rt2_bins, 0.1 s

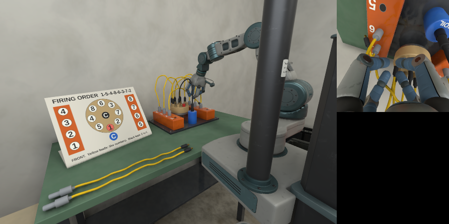R 614 -44 178, 49 3 -87, 22 96 17, 26, tips 0 -22 157, 21 0 158, 0 22 158, -21 0 157. Base. Camera -284 476 355, 90 -33 -27, -36 -93 -5

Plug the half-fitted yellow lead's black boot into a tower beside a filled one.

0 129 123 128 120 127 125 218 128 128 128 128 128 128 128 127 128 128 128 128 128 128 128
